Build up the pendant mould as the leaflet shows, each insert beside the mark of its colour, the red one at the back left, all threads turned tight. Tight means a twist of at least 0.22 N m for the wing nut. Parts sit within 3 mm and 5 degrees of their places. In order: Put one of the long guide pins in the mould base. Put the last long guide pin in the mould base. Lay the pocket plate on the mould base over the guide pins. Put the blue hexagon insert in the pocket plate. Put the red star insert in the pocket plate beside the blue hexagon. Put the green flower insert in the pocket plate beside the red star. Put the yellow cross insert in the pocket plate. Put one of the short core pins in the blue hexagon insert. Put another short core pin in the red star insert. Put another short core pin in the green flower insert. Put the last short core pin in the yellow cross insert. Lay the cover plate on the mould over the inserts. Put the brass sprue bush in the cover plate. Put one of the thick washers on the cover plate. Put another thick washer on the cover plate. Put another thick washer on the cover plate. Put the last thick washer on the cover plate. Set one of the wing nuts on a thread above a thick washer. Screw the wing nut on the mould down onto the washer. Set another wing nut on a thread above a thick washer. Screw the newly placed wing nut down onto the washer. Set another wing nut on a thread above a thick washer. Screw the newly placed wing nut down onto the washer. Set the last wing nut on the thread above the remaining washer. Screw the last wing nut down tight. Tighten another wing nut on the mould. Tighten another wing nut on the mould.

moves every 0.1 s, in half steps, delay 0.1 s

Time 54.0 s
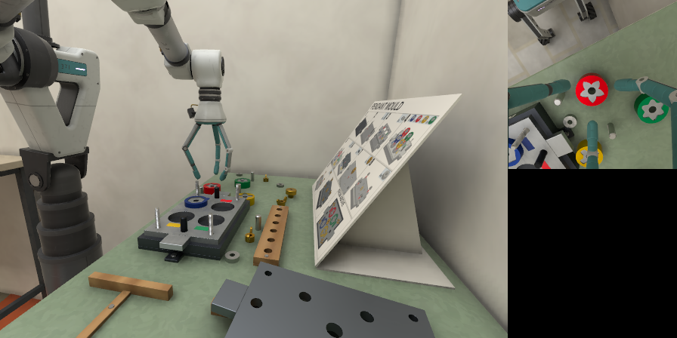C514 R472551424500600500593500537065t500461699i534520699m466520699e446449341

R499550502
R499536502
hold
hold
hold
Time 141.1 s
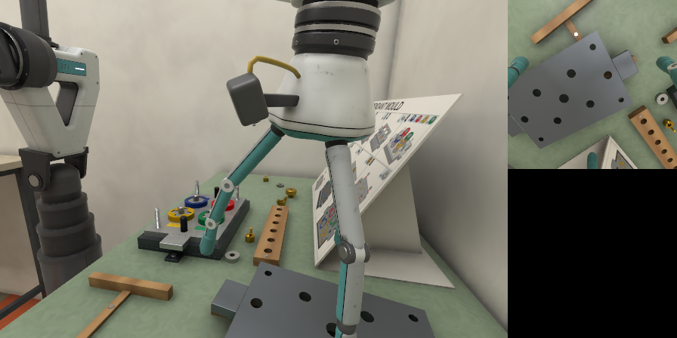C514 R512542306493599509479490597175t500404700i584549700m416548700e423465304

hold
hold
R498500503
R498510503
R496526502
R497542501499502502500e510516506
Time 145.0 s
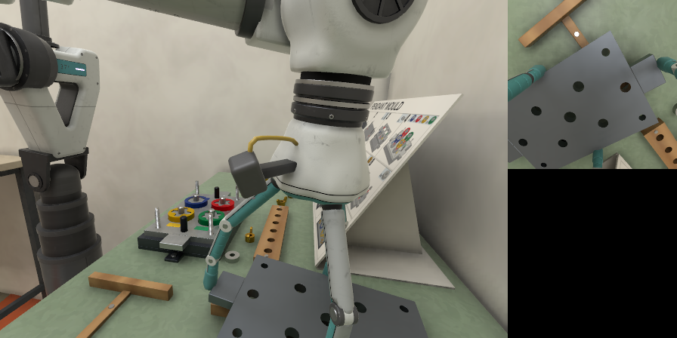C514 R511551306492599508482491598158t500425704i583547698m430550702e423467304

R473410579494550499500
R466438601493566500500
R462468615491576499500e480472490
R462484624491580499500e486474496
R460492626491580499500e495470501
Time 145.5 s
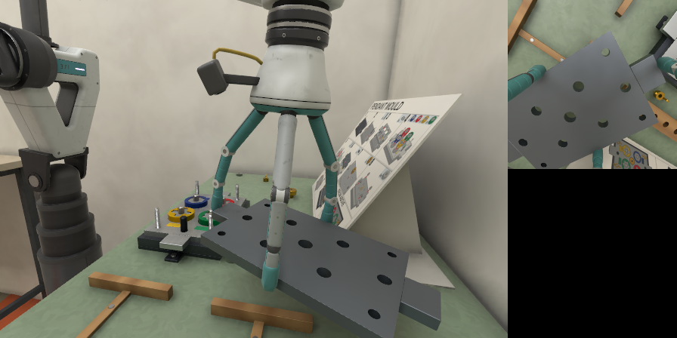C514 R506537324495600505524496597158t500425704i583548698m430550702e419458302

R459494625492582498500e501474505
R460496623492582498500e506474513
R460496623494582499500e512472519
R460494623494582499500e518470525
R459496620492580498500e523470531
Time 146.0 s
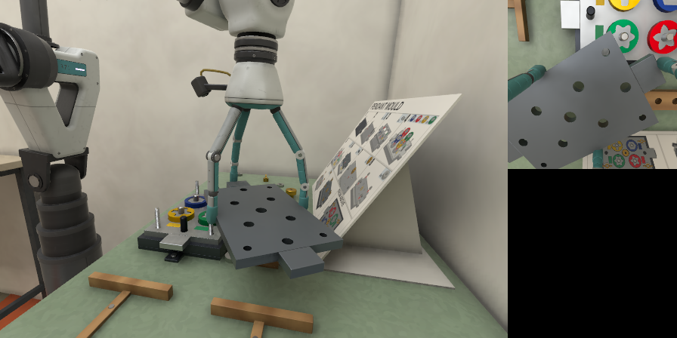C514 R498537350497600502574500567158t500426704i583548698m430550702e420451305

R466498606493570496500e525474532
R471504586495556497500e524482529
R482502552497536498500e516490519
R490500524e506494509
hold
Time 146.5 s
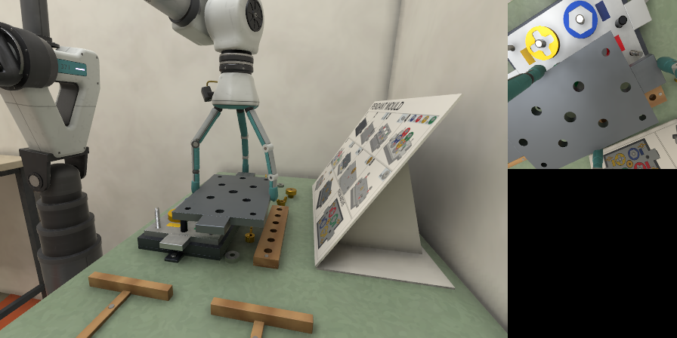C514 R492538369499600500596501530158t500425704i583548697m430550702e424447310

hold
hold
hold
hold
R481494516495500501500
R461494533
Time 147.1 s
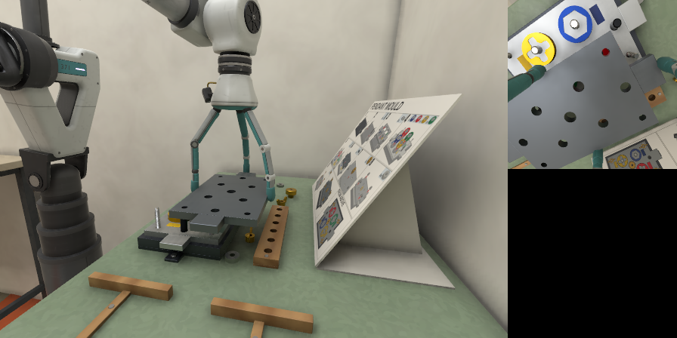C514 R492538369499600500596501529158t500426704i583548697m430550702e424447310

R442494549
R433494555495500501500
R435494552
R444496545e499484506
R461500533e500490504
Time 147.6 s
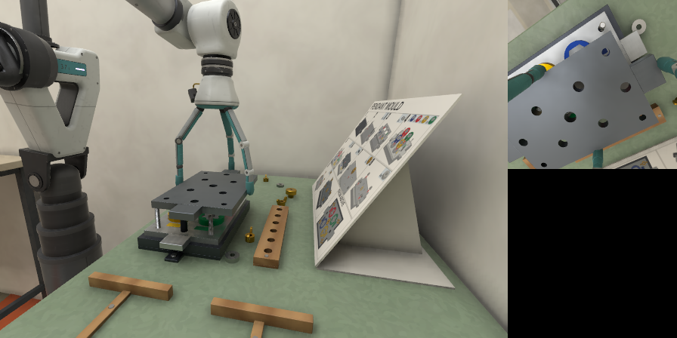C514 R480538378499600498596502528158t500426704i583548697m430550702e424445311

R477506519e500498500
R489510510e503504499
R497510505e503504499
R498512503e504508500
R498514503e504508500
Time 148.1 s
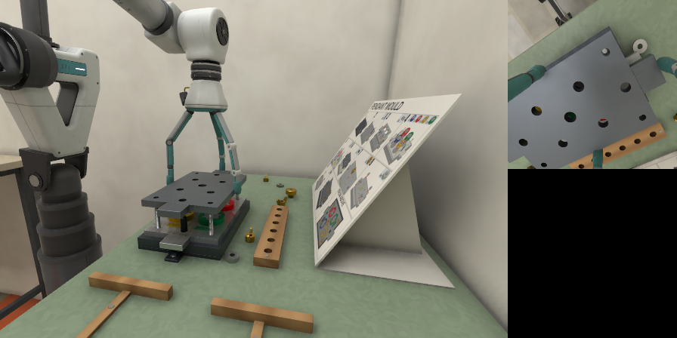C514 R476540381498600498596502528158t500426704i583548697m430550702e424445311

Re503506499
hold
R496496502
hold
hold
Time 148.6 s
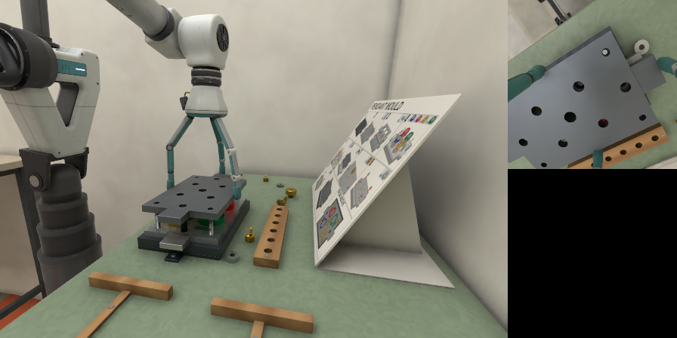C514 R476542381498600498596502528158t500426704i583548697m430550702e425446311

R499496502
hold
hold
R499496502
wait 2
R499510502
R499524502
R499530502
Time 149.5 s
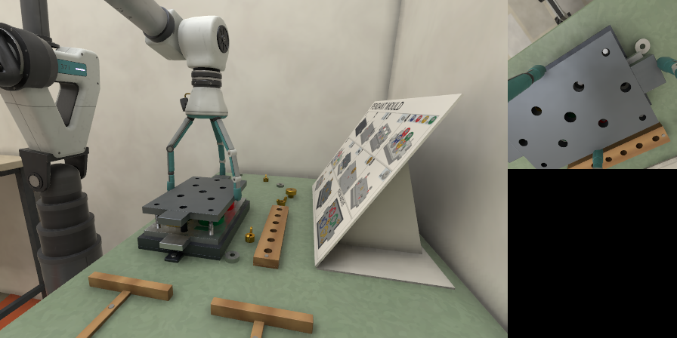C514 R476545381498600498596502528158t500425704i583548697m430550702e425447311

R498526503e508512502
R498512503e503502502
hold
hold
hold
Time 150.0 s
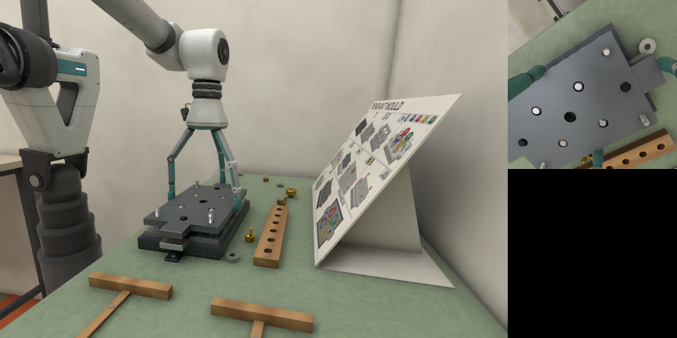C514 R476548381498600498596502528158t500426704i583548697m430550702e426449311

hold
R499502502t500519502i499500502m519483505
R499500502t500506501i500500501m506494502
R499488502t500499500i500499500m499500500
R498474503500500500500t500499500i500500499
R498464503t500498500i501501499m499500500
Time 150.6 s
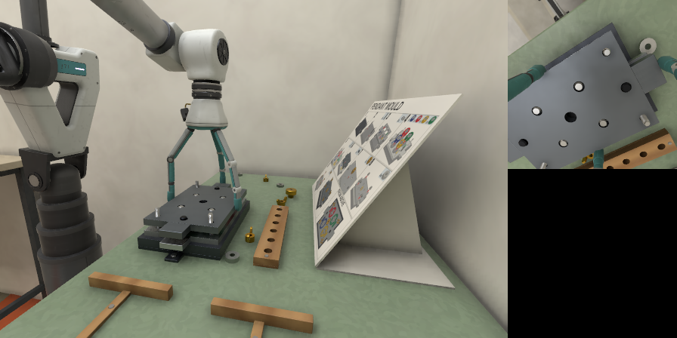C514 R476548381498600498596502528161t500423704i584548698m430552702e426448311

R496466502t500498501i502502500
R499478502t500489499i502501501m495499499
Rt500486498i500500502m492498499
Rt500488497i498499502m491498498
Rt500493497m493498498
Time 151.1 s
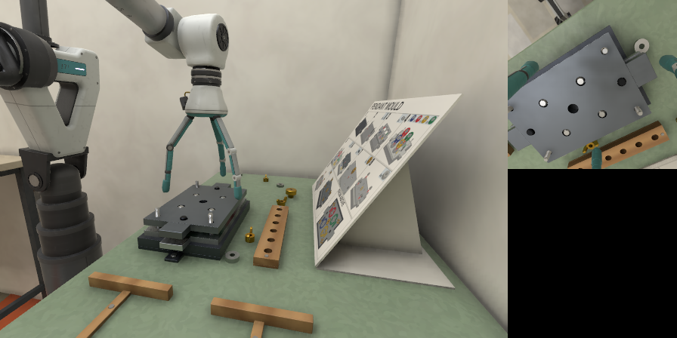C514 R476542381498600498596502528175t500410702i586550698m423550701e425446311

R498500503t500496498i498499501
Rt500497499
Rm499500500
R501500503t500502500i497498500m502498500
R515492514t500509500i492496500m507495500
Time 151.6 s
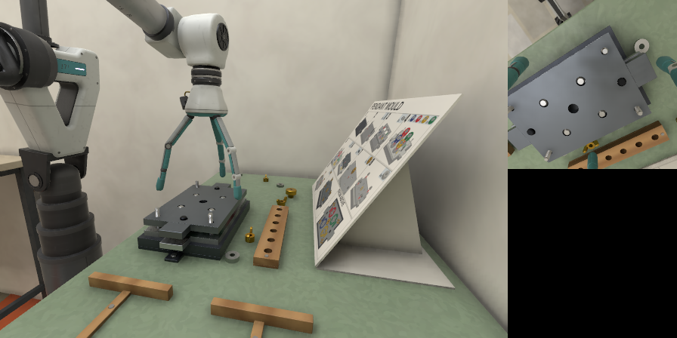C514 R476542381498600498596502528175t500405700i583548700m418548700e425446311

R535486526500498500500t500511500i490494500m510494500e524492529
R558488543500496500500t500511500i491495500m509495500e540494546
R574494552t500511500i491495500m510495500e552498560
R584498558501496498500t500511500i491495500m509495500
R587500560501496498500t500510500i491495500m509495500
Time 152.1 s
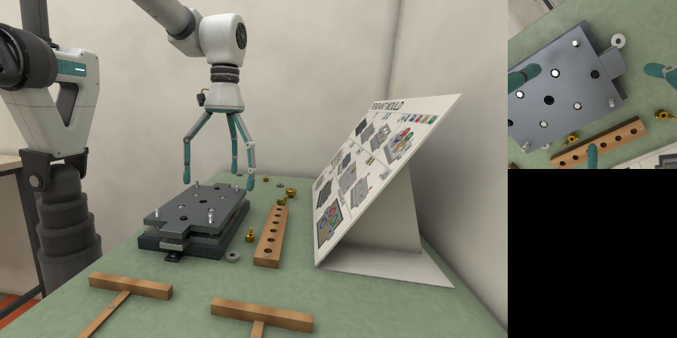C514 R488540389498600498595502530139t500424700i567538700m435538700e433445321

R587500560501494498500t500510500i491495500m509494500
R588502559t500510500i491495500m509494500
R588500559499496497500t500510500i491495500m509494500
R586502559500496496500t500510500i491494500m510495500
R586500559502494497500t500511500i490494500m510495500e543520583
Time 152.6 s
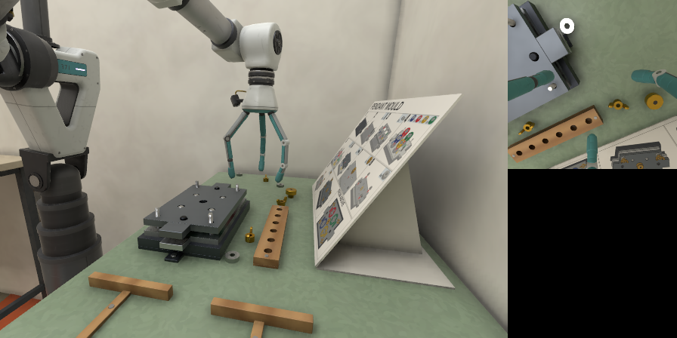C514 R508540401499600498594502534105t500441700i552530700m449529700e445450338

R586502559t500511500i490494500m510495500
R587506558501496498500t500511500i490494500m510494500
R582514557499496497500t500512500i490494500m510494500
R563534543t500512500i490494500m510494500
R539548528499498497500t500512500i489494500m511494500
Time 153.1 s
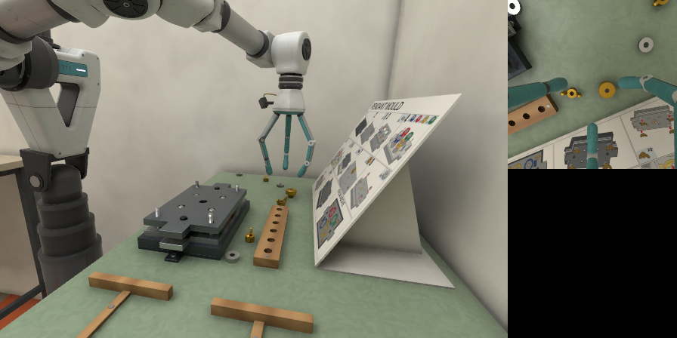C514 R525542413499600499593501537067t500461700i536520700m466520700e453457358

R518542513t500506500i490495500m505497500
Rt500506500i495497500m505497500
R499508502t500506499i495497499m506496499
Rt500517495i482490494m520488494
Rt500500499i499500500m501500500
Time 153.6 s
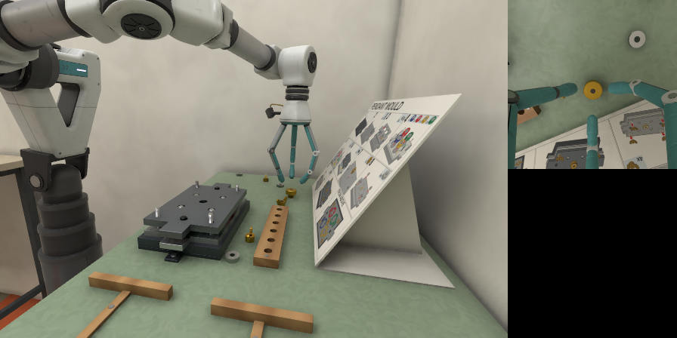C514 R528548415500600499593501537034t500476698i520512698m480511698e455461360

hold
Rt500491503
hold
R499508502i501500500m499500500
R499526502501500498500m499500500
